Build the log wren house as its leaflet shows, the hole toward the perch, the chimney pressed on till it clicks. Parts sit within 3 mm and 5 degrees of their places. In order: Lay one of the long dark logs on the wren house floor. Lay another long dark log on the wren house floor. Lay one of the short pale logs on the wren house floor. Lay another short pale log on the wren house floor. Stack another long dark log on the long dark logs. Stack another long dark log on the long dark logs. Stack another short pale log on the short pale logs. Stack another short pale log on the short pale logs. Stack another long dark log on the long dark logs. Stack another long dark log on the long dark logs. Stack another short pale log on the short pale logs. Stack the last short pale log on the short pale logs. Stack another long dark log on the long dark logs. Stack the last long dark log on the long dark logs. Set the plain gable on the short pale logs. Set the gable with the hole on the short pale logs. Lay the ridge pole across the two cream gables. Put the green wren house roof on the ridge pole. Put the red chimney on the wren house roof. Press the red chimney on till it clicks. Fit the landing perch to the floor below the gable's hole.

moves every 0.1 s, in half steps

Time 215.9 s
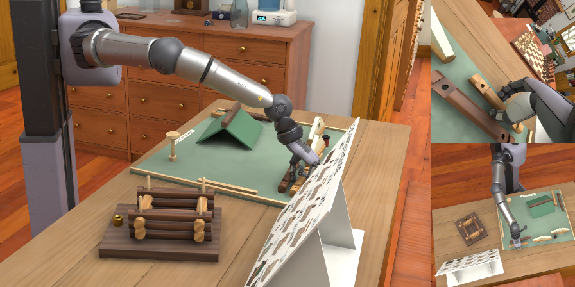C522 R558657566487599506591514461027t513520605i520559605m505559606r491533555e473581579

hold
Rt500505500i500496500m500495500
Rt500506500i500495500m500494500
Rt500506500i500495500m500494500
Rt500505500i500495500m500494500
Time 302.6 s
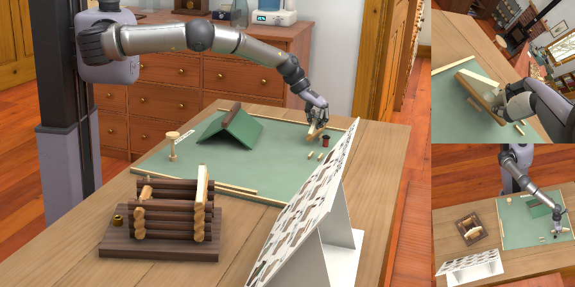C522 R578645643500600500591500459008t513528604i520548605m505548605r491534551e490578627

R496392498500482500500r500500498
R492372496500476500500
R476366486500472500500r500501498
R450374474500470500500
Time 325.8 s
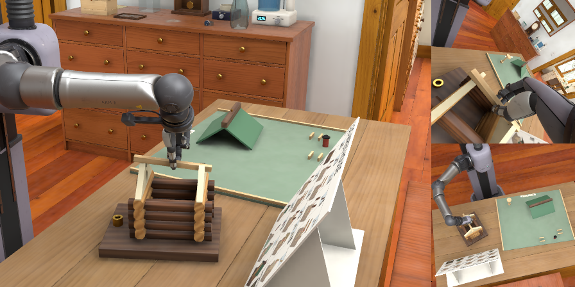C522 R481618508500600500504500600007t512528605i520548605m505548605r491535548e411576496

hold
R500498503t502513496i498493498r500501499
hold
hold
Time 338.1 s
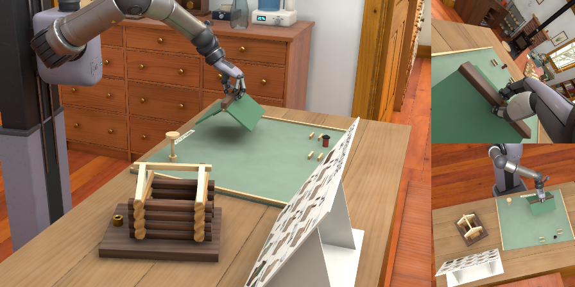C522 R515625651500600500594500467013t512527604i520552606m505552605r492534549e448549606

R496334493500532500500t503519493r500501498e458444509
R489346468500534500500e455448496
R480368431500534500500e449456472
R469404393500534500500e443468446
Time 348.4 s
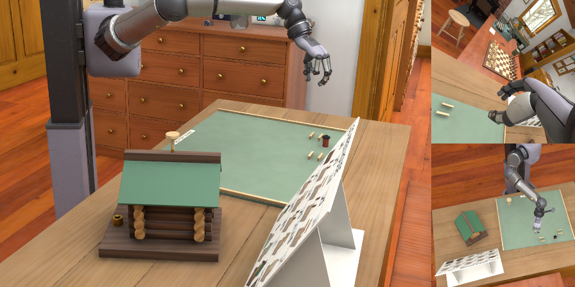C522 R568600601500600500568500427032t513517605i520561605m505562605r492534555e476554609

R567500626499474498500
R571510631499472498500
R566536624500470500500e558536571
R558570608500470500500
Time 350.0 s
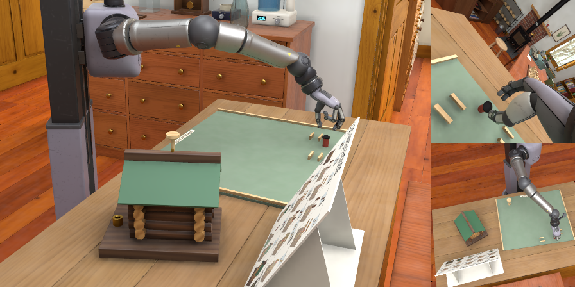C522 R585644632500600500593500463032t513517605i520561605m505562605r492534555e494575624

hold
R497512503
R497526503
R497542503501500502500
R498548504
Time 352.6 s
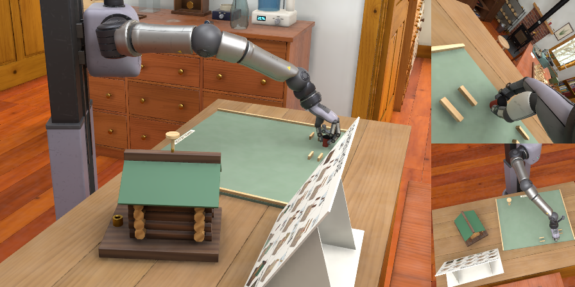C522 R585654633499600500593501463011t513528604i520550605m505551605r492534552e495581626

R497430503r500500498
R497402503500502500500
R496374501500504500500r500500498e482440484
R497356500500506500500e480438488
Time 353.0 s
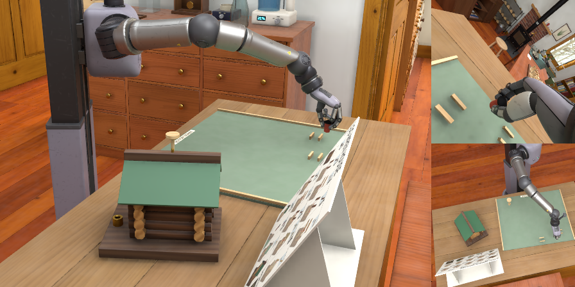C522 R585640633500600500593500462010t513528604i520550605m505551605r492534550e493573624

R497348503500506500500e479440494
R497344500500506500500r500501498e481442502
R492346491e480446501
R485352476500504500500e476450493
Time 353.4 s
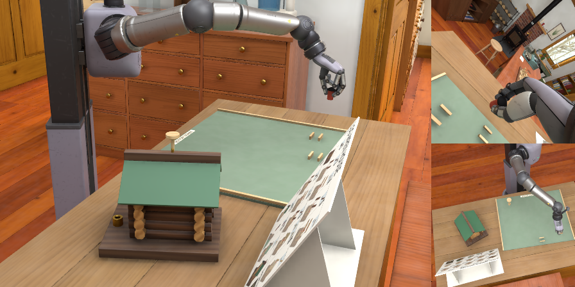C522 R585615632500600500591500459010t513528604i520550605m505551605r492535548e490563624

R470376444500506500500e463456471
R453404412500506500500t500511497r500501499e453464446
R440442386500506500500e441476425
R436470374e436490416
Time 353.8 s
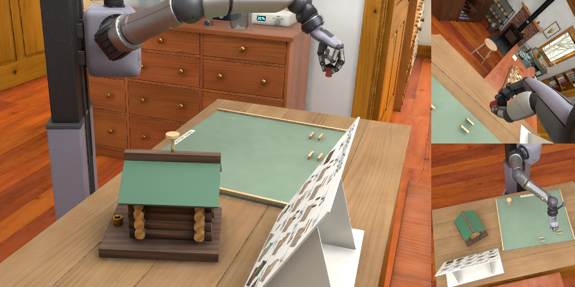C522 R579597619500600501590500456010t513528604i520550605m505551605r492536547e483556616

R437490376500504500500e440502420
R443496386500504500500e444508432
R451498406498504501500e454510447
R460498427498504501500
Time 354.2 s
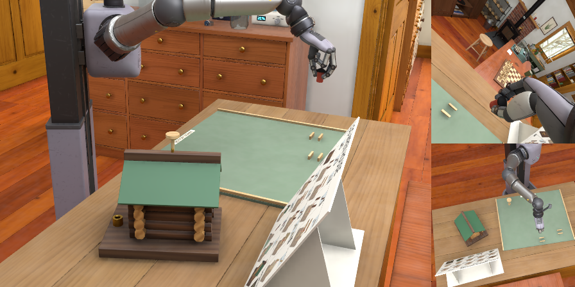C522 R569596599500600501589500454010t513528604i520550605m505551605r492536546e473557604

R475500453
hold
hold
hold
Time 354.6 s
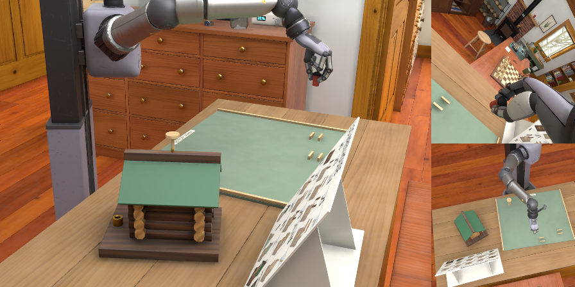C522 R566596593500600500588500453010t513528604i520550605m505551605r492536546e470558601

hold
B500500496
B500500485
B501500470
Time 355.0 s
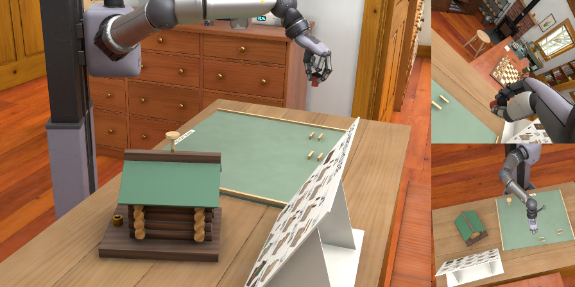C522 R565596591499600500588501452010t513528604i520550605m505551605r492536546e469557600

B502499455
B502499443
B502499434
B503500430
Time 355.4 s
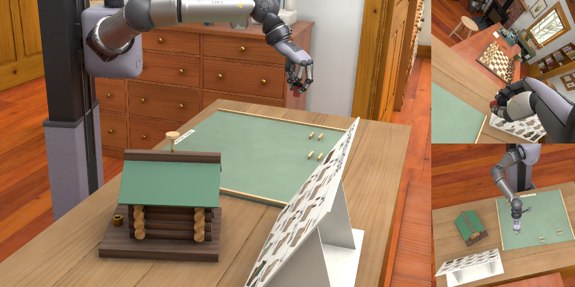C522 R548596566499600500579501438010t513528604i520550605m505551605r492536546e454558591

B503499429
B502499433
B502499441
B502500453
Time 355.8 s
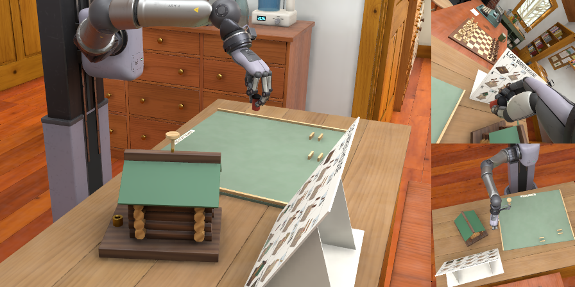C522 R522596541500600501565501424010t513528604i520550605m505551605r492536546e435558584

B501500467
B500500483
hold
hold
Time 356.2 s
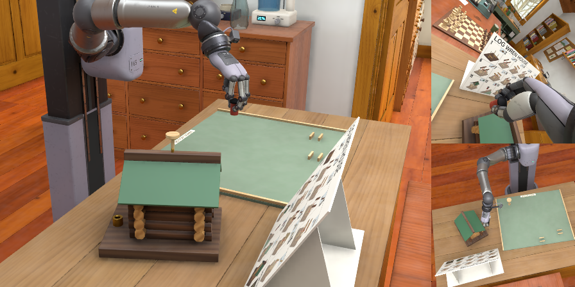C522 R512596535500600500560500420010t513528604i520550605m505551605r492536546e429557582

hold
hold
hold
R476498483500502500500
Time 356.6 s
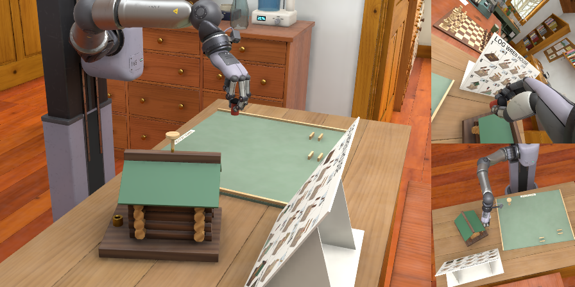C522 R513596535500600500560501420010t513528604i520550605m505551605r492536546e429557582

R450498461499504498500
R414498433497508500500
R392498416496510498500t501510497i498493498m501494497
R383498408496510498500
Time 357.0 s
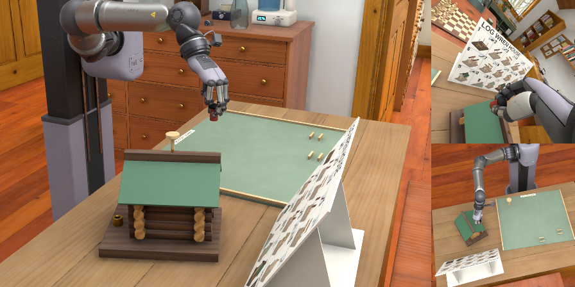C522 R499596523500600499556499417011t513527604i520550605m505551605r492536546e421559580

R384502406496510498500
R400512419497510500500e453536487
R418524435
R450534461
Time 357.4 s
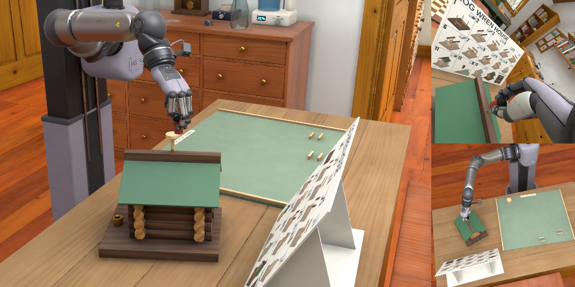C522 R482599509501600498552498415011t513527604i520549605m506551605r492536546e413565578

R475536482
R492528496498502501500
hold
hold
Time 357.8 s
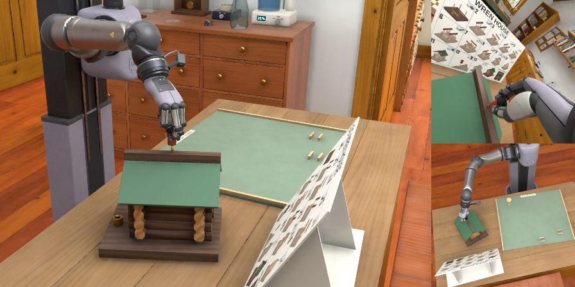C522 R481603508501600497552498414011t513527604i520549605m506551605r492536546e411567577

hold
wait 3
R501500504500500497500
R501504504501500494500
R500508503
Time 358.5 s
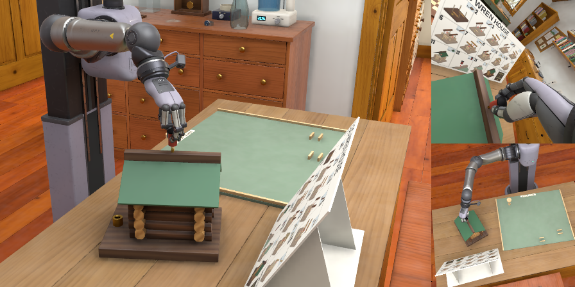C522 R481604508502600498551497414011t513527604i520549605m506551605r492536546e410568577

R500510503
R500510503
R500510503
R500512503
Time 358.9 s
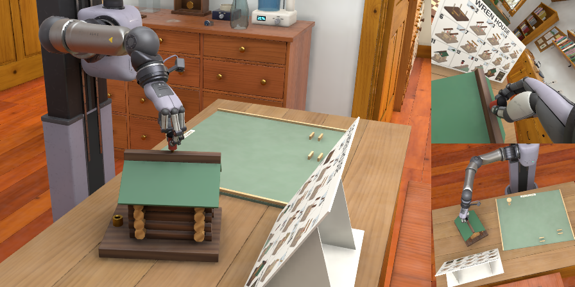C522 R481606508503600498551497414011t513527604i520549605m506551605r492536546e409569576

R500510503
R500508503
hold
hold
Rt501508498i499496499m499496499
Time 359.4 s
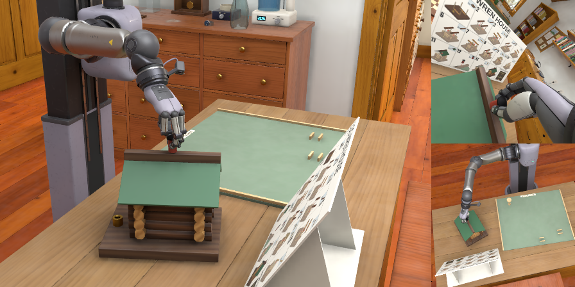C522 R481607508503600498551496414011t513527604i520549605m506551605r492536546e409569576

Rt500503499i500499499m500499499
Rt500499500i500501500m500501500
Rt500498500i500502500m501502500
Rt500497500i500503500m500503500
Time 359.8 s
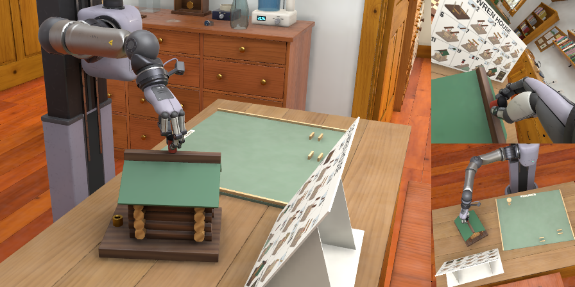C522 R481608508503600498551497414015t513525605i520552605m506553605r492536546e409569576

R501498502t500496500i500504500m500504500
Rt500492500i500509500m500508500r500499504
Rt500494500r500499505
Rr500500505
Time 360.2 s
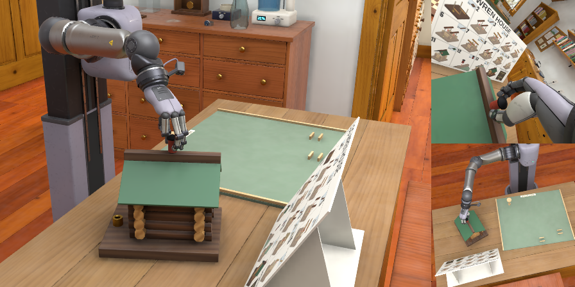C522 R481608508503600498551497414030t512518604i520560605m506560605r492535550e409569576

Rr500499505
R500494503m499500500
R500480503r500499503
R500466503
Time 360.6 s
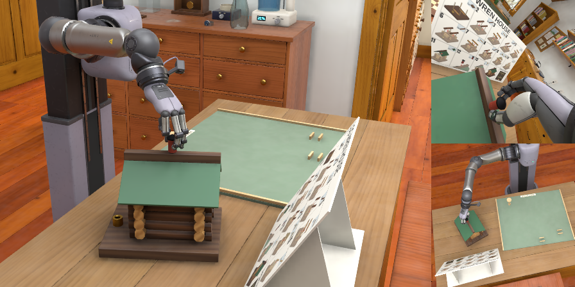C522 R481606508503600498551497414031t512517604i520561605m505561605r492534555e409569576

R500456503503500503500
R500458503505500506500
R500470503
hold
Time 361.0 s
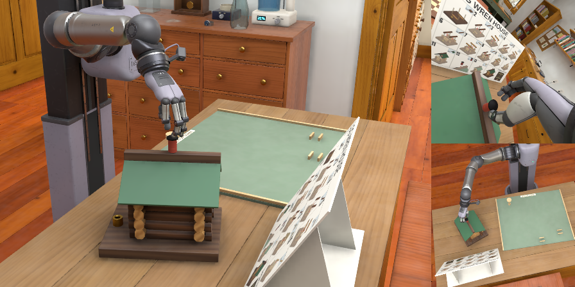C522 R481600508500600500551500414031t512517604i520561605m505561605r492534555e412566577

hold
hold
hold
Rt500504500i500495500m500496500
Rt500505500m500495500
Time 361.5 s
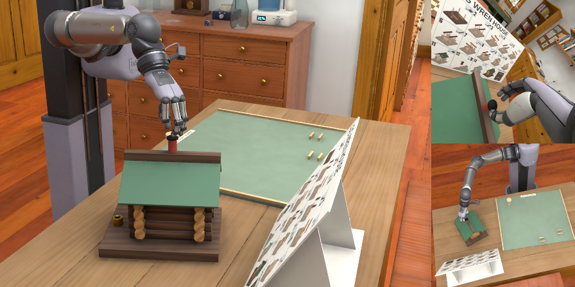C522 R481600508500600500551500414027t512519604i520559606m505559605r492534555e413566577

Rt500505500i500494500m500495500
Rt500504500i500494500m500495500
Rt500504500i500494500m500495500
Rt500504500i500494500m500495500
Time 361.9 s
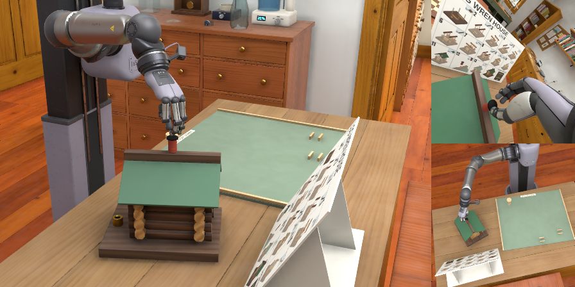C522 R481600508500600500551500414015t513525605i520551606m505552605r492534555e413566577

Rt500504500i500494500m500495500
Rt500504500i500494500m500495500
Rt500505500i500494500m500495500
Rt500505500i500495500m500495500
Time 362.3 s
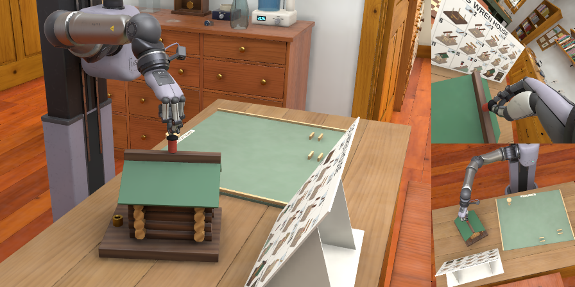C522 R481600508500600500551500414003t513530605i520545606m505546606r492534555e413566577

Rt500505500m500495500
Rt500505500
Rt500505500
R500500503t500504499i499498499m500498499
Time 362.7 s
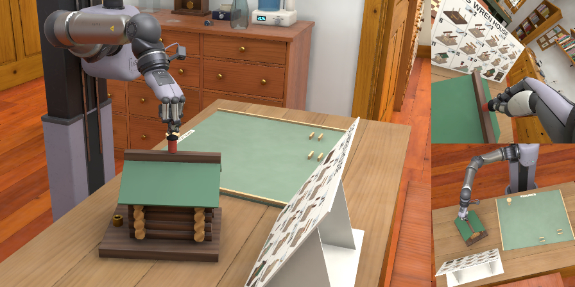C522 R481600508500600500551500414000t513534605i520542605m505543606r492534555e413566577

R498502501t501507498i499497499m500496498r500500498
R498506501t500503499i500499500m500498499
R498508501
R500510503
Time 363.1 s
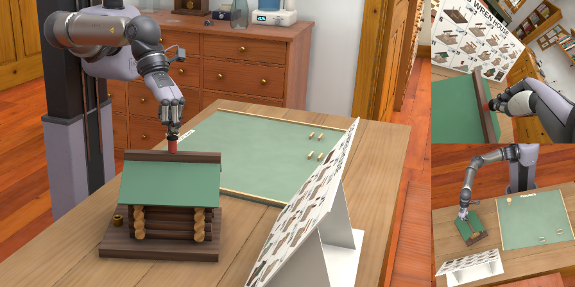C522 R481601508500600500551500414000t512534605i520541605m505542605r492534554e412566577

R500510503
R500510503500500503500t501506498i499498499m500498499r500500499
R500512503t501508497i499494498m500496499r500501498
hold
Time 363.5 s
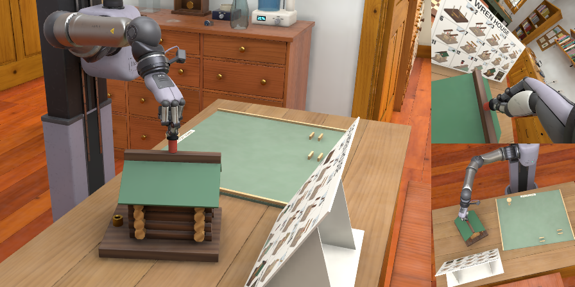C522 R480601508500600500552500414000t512534605i520539605m505540604r492534552e412566577

R500512500r500501498
hold
hold
hold
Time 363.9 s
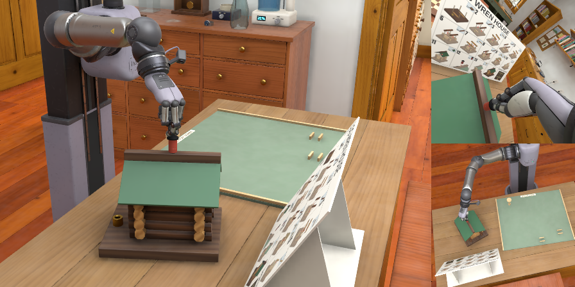C522 R481602508500600500552500414000t513534605i521539605m505539604r492535551e413566577

R498514501
R498516501
R498518501
R500522500
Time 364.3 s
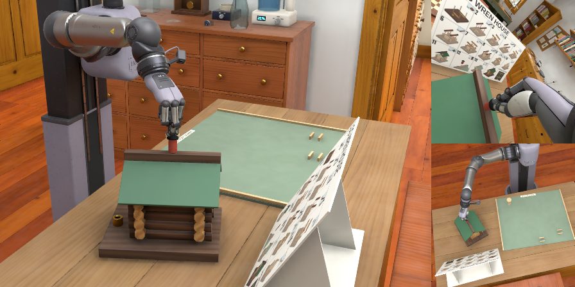C522 R480602508500600499552499414000t513534605i521539605m505539604r492535551e412566577

R499524498501500502500
R500526500
hold
hold
R500516500
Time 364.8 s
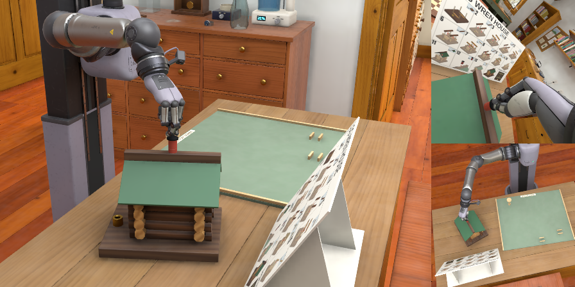C522 R480602508501600499552499414000t513534604i521539605m505539604r492535551e412566577

R500506500
R500498500
R500488500
R501478502
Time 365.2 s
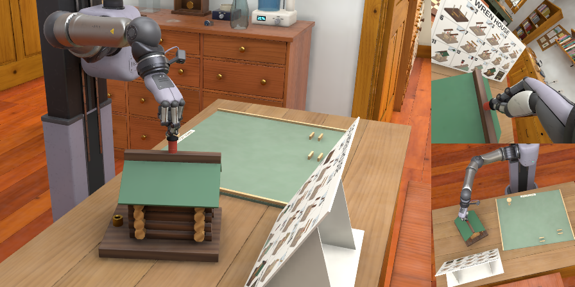C522 R480601508499600500552500414000t513535604i521539604m505540605r492535551e412566577

R501472502
R501476504t500504499i499501500m500500499r500499501
Rt500505498
Rt501506498i498499500m500499499
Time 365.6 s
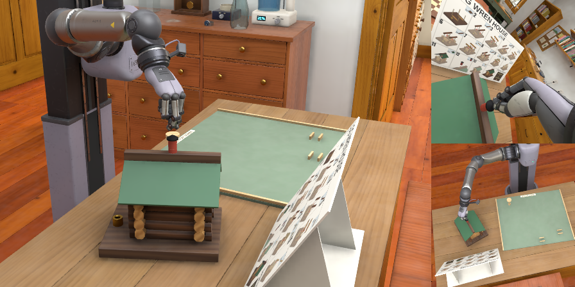C522 R481598508499600500552500414000t513535604i520541605m506541605r492534551e413565578

Rt501512495i498495498m499495497r500501499
Rt501511496r500500498
Rm499495498r500500498
R501490504t501507497i499498499m500499499
R502474506500498500500t500493501i501510502m501511502r500500502
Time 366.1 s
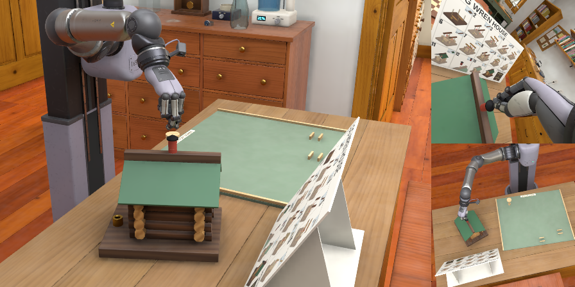C522 R481598508499600500552500414000t513536604i520542605m505542605r492534549e413564578

R511464522498490501500t500477501i502523501m500521501r500499505
R526466554497478503500t500472501i501527501m500523501
R543474587497466505500i499519499m500520500r500500504e476500502
R554486613495458507500i498510498
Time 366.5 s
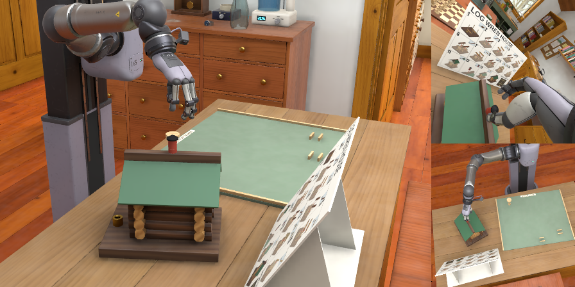C522 R485593517498600498563500422045t513510605i521568606m505567606r492534555e412563578

R563492627494452508500i499504499
R565496636492450506500
R566496637492450506500m500500499
R565498636492450506500
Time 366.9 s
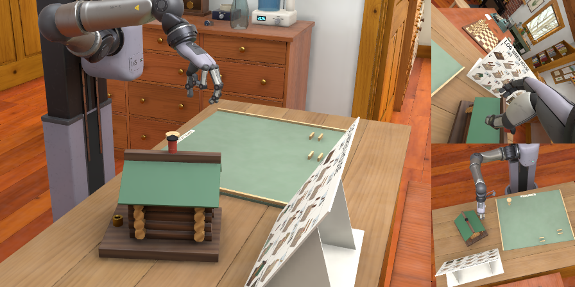C522 R496592539495600492582500443050t513508605i520571605m505570605r492534556e409562579

R563500630491452505500e514486504
R558500621493454504500e517488504
R550500604494460502500e518490503
R541498588494468502500
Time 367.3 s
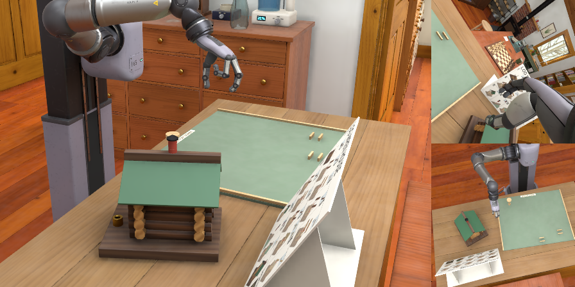C522 R505592558495599486594500466050t513508605i520571605m505570605r492534556e411560580

R529498564496476501500
hold
hold
hold
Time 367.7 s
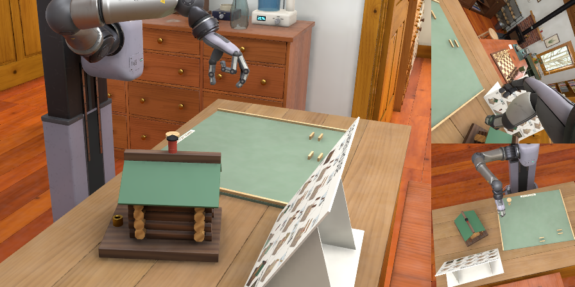C522 R508592564496599484596500474050t513508605i520571605m505570605r492534556e413558580

R500498503
hold
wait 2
B499499501
B496494505
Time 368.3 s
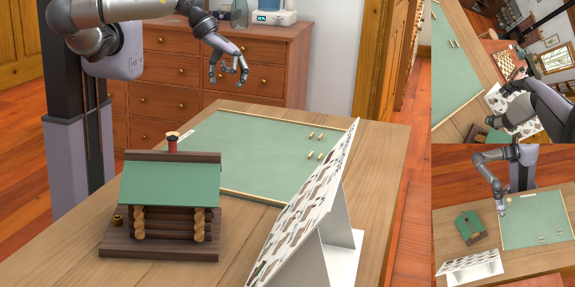C522 R508592564496599484597500474050t513508605i520571605m505570605r492534556e413558580

B492487511
B488480517
B483474523
B480467529
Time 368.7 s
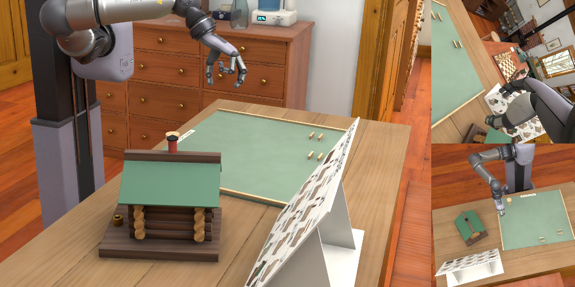C522 R506592563497599484598500479050t513508605i520571605m505570605r492534556e411558575

B476461534
B474456538
B471452541
B469448545
